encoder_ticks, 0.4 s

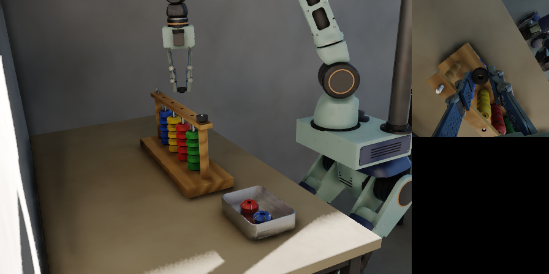R joints 32 16 -2 91 1 72 -102, 429 -265 204, 1 0 -100, -92 38 -1, 28. Torso joints 244. Base. Camera 892 929 484, -39 -86 -34, -90 43 -5
2412,2232,2025,3085,2056,2871,891,28,244,0,0,2048

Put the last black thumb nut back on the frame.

2446,2339,2102,2818,2022,3033,453,20,244,0,0,2048
